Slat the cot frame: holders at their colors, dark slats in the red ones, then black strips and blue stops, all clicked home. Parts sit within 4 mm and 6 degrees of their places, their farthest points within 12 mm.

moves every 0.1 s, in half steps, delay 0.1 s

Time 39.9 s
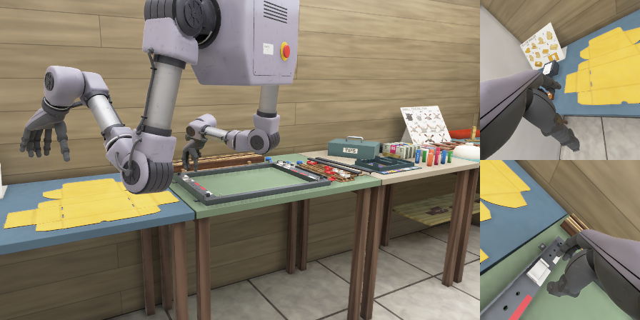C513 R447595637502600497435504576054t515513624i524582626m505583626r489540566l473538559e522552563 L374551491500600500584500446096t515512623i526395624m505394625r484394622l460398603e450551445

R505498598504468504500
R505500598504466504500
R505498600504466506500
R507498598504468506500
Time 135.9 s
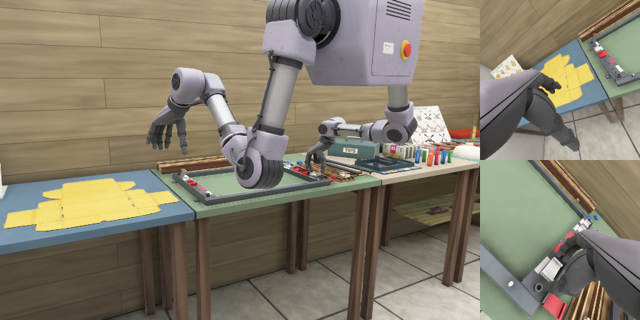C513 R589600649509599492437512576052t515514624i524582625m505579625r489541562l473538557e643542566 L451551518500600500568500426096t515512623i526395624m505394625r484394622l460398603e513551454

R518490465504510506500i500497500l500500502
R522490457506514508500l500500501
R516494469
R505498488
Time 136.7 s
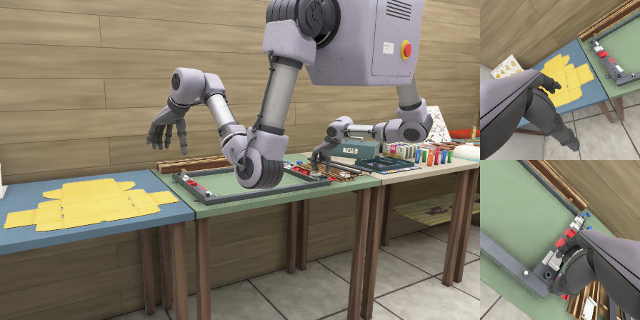C513 R592598641504600494443507582049t515514624i523579625m505578625r489540565l473538559e653539560 L451551518500600500568500426096t515512623i526395624m505394625r484394622l460398603e513551454

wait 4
R500504500
R500510498500502500500
R502516496
R502520496
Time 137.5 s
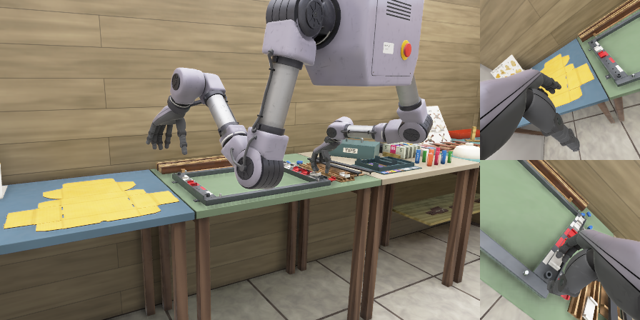C513 R592599641504600494443507582049t515514624i523579625m505578625r489540565l473538559e652540559 L451551518500600500568500426096t515512623i526395624m505394625r484394622l460398603e513551454

R502520498
R500516500
R500512500
R500512498m500502501
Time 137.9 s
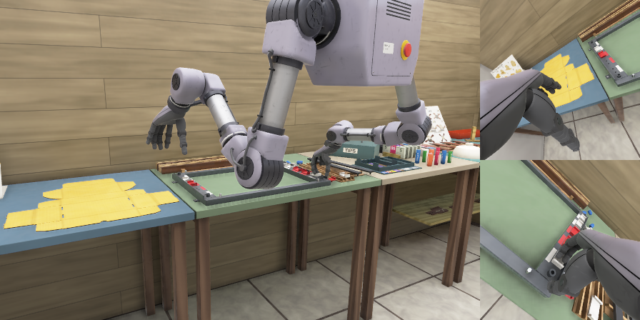C513 R592602641504600495443506582048t515514624i523577625m505577624r489540565l473538559e651541558 L451551518500600500568500426096t515512623i526395624m505394625r484394622l460398603e513551454

hold
Ri500503501m500504502
Rm500505502
Ri500504501
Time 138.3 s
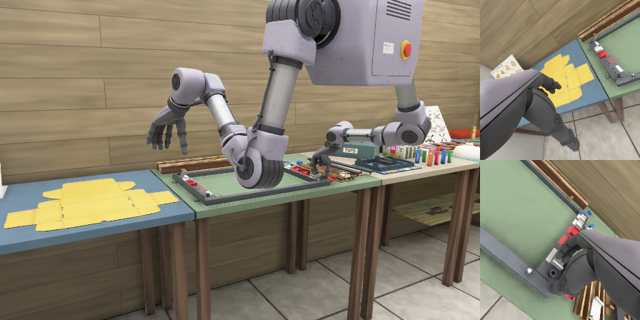C513 R592603641503600495443506582047t515515624i523577625m505576624r489540565l473538559e650541557 L451551518500600500568500426096t515512623i526395624m505394625r484394622l460398603e513551454

Rm500505502
hold
Rm500505502
R502512496i500504500m500506501
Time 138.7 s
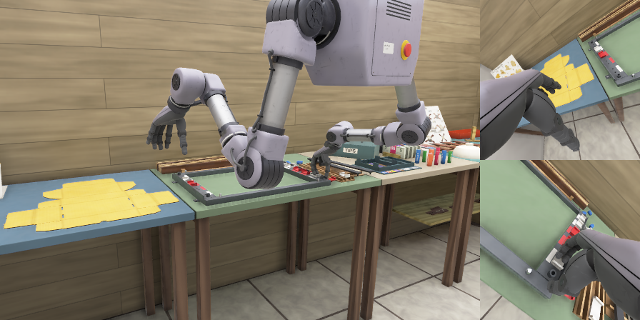C513 R592603641503600495443506582047t515515624i523577625m505577625r489540565l473538559e650541557 L451551518500600500568500426096t515512623i526395624m505394625r484394622l460398603e513551454

R502516496
R504524494i500505500
R505530490m500507502
R507536488m500508503
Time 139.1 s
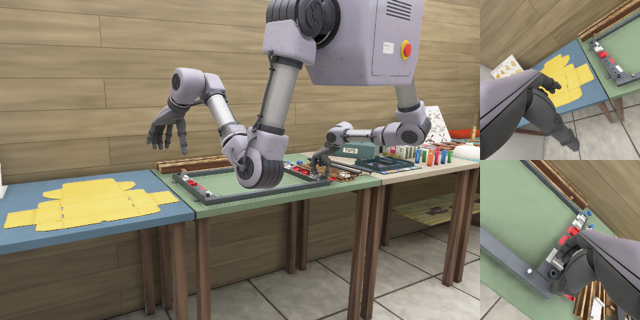C513 R592604641503600497443504582047t515515624i523576625m505576624r489540565l473538559e650542557 L451551518500600500568500426096t515512623i526395624m505394625r484394622l460398603e513551454

R507542486i501507501m500509503
R505538486
R507540484i501508502m500510503
Rm500511503
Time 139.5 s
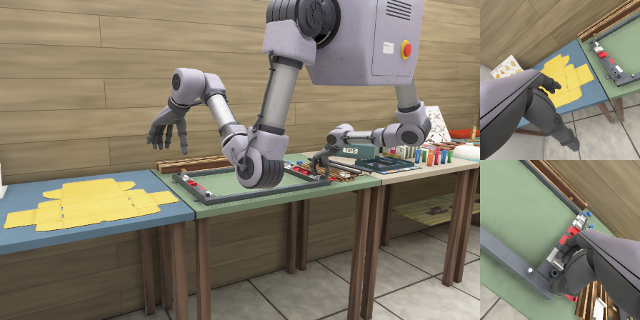C513 R592605641502600498443502582046t515515624i523576624m505575624r489540565l473538559e650542556 L451551518500600500568500426096t515512623i526395624m505394625r484394622l460398603e513551454

Ri501509502m500512504
Ri501510502m500513504
Ri501511502m500514504
R507538484t500502500i500504502m500505503
R507530486t500506500i500498501m500498502
R505518488i500497501m500497501
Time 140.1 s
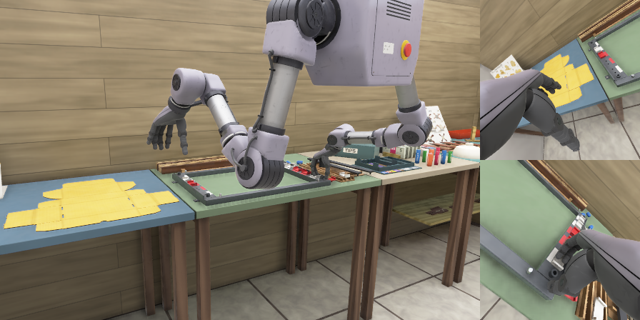C513 R592605641501600499443502582046t515515624i523576625m505576624r489540565l473538559e650542555 L451552518500600500568500426096t515512623i526395624m505394625r484394622l460398603e513551454

R507498490t500501499i500500501m500500501
R512476497492502496500t500510498i500494499m500495499r500500499l500500499
R537470514502506500500t501521495i499487497m500489497r500500497l500500497
R559476529510508505500t502528492i499485496m500486495
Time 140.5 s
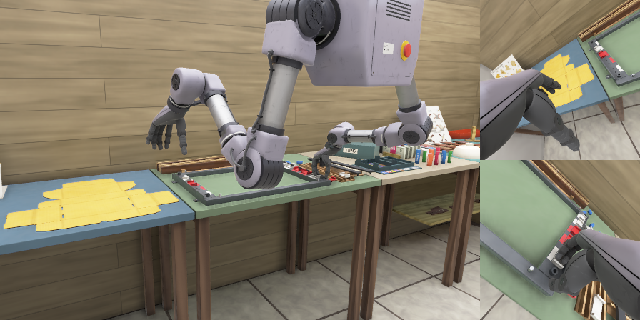C513 R593603640503600495444506583038t515521624i523574626m505573625r489540565l473538559e652541557 L451551517500600500568500426096t515512623i526395624m505394625r484394622l460398603e513551454

R559498521510508507500t500493502i500503501m500503501r500500502l500500501
R539514514l500500503
R518514507502502502500i501509502
hold
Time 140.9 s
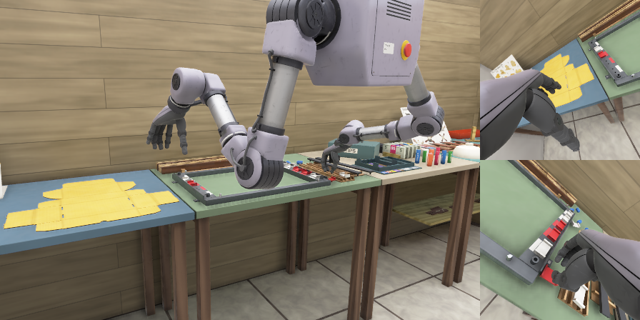C513 R603601645500600501448499585026t516529623i522569625m505570624r489540565l473538559e662534559 L451551518500600500568500426096t515512623i526395624m505394625r484394622l460398603e513551454

hold
hold
hold
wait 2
R498510500
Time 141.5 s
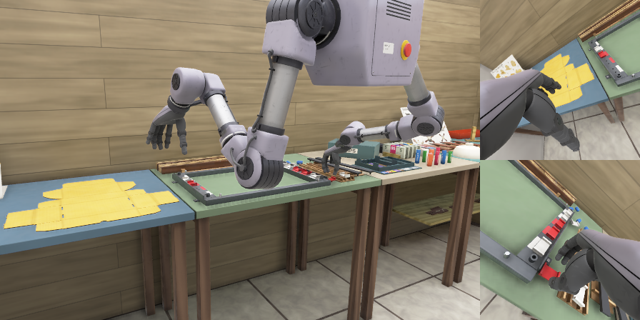C513 R604602645499600501448498586036t515522625i523572625m505572625r489540566l473538560e662533559 L451551518500600500568500426096t515512623i526395624m505394625r484394622l460398603e513551454

R498522500500502502500
R498534498
R500540500502502500500
R500536500
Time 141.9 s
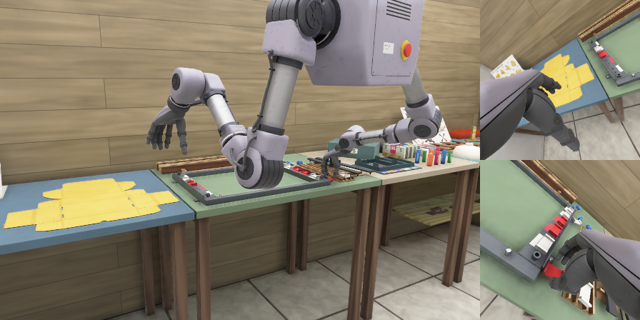C513 R604607645498600501449498586036t515522625i523572625m505572625r489540566l473538560e660536558 L451551518500600500568500426096t515512623i526395624m505394625r484394622l460398603e513551454

R500524500
hold
R500502500
hold
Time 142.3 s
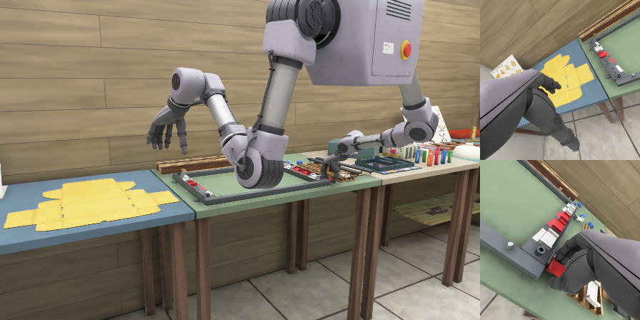C513 R604611645499600502449498586036t515522625i523572625m505572625r489540566l473538560e656538557 L451551518500600500568500426096t515512623i526395624m505394625r484394622l460398603e513551454

hold
Rt500505500i500497500m500497500
Rt500507500i500496500m500495500
Ri500496500
Rt500505500i500495500m500495500
Rt499500500i500495500m500499500
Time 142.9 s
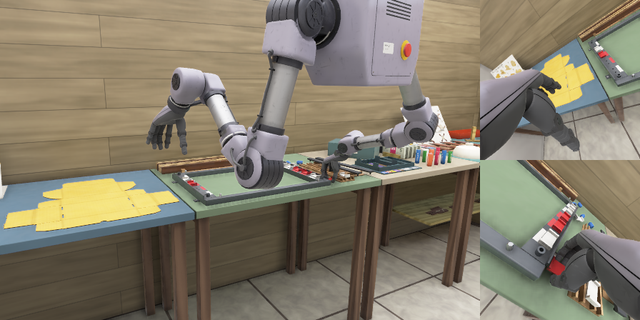C513 R604611645499600502449498586027t515527625i522569625m505568625r489540566l473538560e656539557 L451551518500600500568500426096t515512623i526395624m505394625r484394622l460398603e513551454

Rt500501500i500499500
Rt501516495i500494498m500494497r500500498l500500499
Rt503530489i499488496m500487495r500500497l500500497
R500502500t505538483i499482494m500482492
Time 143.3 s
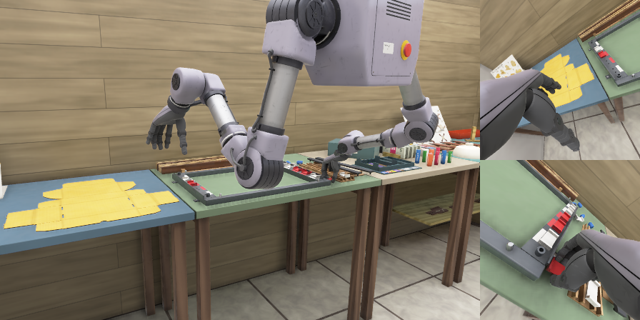C513 R604611645499600502449498586025t515528625i522567625m505567625r489540566l473538560e656539557 L451551518500600500568500426096t515512623i526395624m505394625r484394622l460398603e513551454

Rt505535484r500500497l500500497
R500496500t505535484i498481494m500482492r500500497l500500498
R500484500l500500498
R494462500500504500500r500500497l500500498
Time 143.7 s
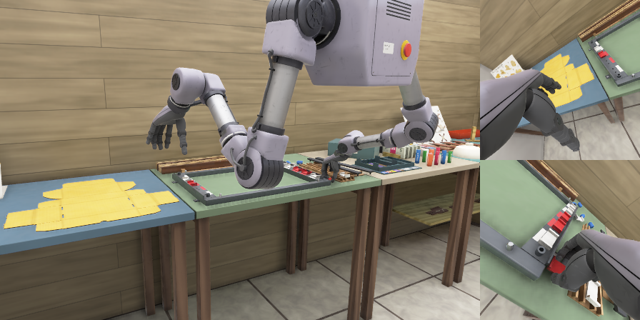C513 R604611645499600502450498586022t515530624i522567625m505567625r489541562l473538556e656538557 L451551518500600500568500426096t515512623i526395624m505394625r484394622l460398603e513551454

R482436499500510500500
R464434498500520500500r500501497l500501498
R444452497498530500500
R430476496498536500500
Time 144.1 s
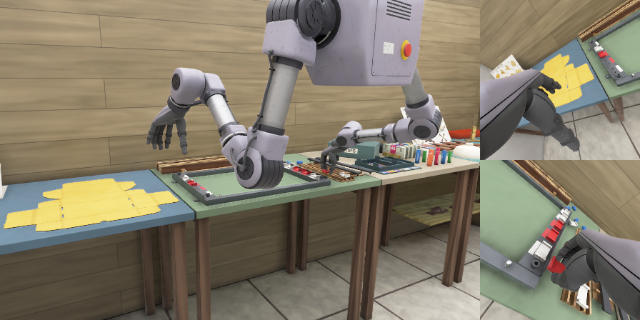C513 R600600645499600502456497590022t515530624i522567625m505567625r488541559l473538554e658537557 L451551518500600500568500426096t515512623i526395624m505394625r484394622l460398603e513551454

R424488496500540500500r500501498l500501498
R426496494500540500500
R428500494500538500500
R426502496500538500500
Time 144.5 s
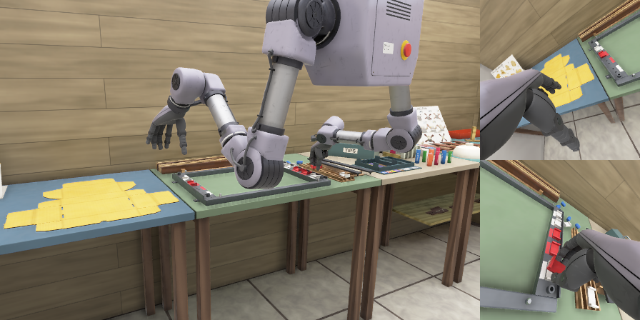C513 R586596644499600502483498598022t515530624i522567625m505567625r488542556l472539551e638548552 L451551518500600500568500426096t515512623i526395624m505394625r484394622l460398603e513551454

R428506496500538500500
R428522494500538500500
R432546494500534498500
R446560495500528498500
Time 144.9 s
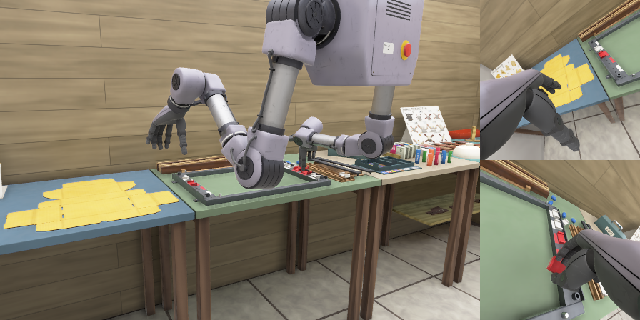C513 R570598643499600502511498599022t515530624i522567625m505567625r488542556l472540551e613552549 L451551518500600500568500426096t515512623i526395624m505394625r484394622l460398603e513551454

R466560498500518500500
R488546499
R498528500
R500510500502500500500
